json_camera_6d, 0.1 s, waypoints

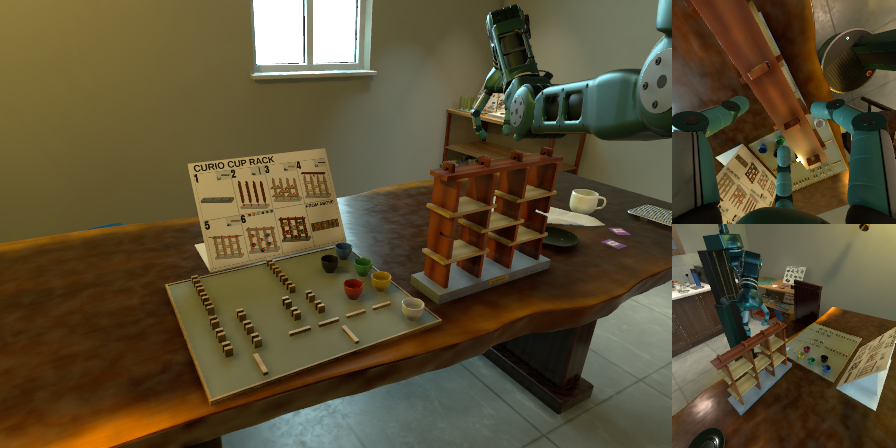R 392 -214 1066, 4 94 33, -49 30 -82, 78, tips 0 -54 153, 38 22 151, -38 22 150. Base. Camera 605, 2 -92 -39
{"arm": {"position": [0.392, -0.214, 1.066], "rotation": [0.869, 0.134, -0.476, -0.493, 0.304, -0.815], "gripper": 0.078, "thumb": [0.000, -0.054, 0.153], "index": [0.038, 0.022, 0.151], "middle": [-0.038, 0.022, 0.150]}, "base": [0.000, 0.000, 0.000]}

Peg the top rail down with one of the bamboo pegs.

{"arm": {"position": [0.390, -0.214, 1.068], "rotation": [0.864, 0.132, -0.485, -0.501, 0.297, -0.813], "gripper": 0.039, "thumb": [0.000, -0.034, 0.139], "index": [0.020, 0.011, 0.136], "middle": [-0.019, 0.011, 0.136]}, "base": [0.034, 0.003, 0.176]}
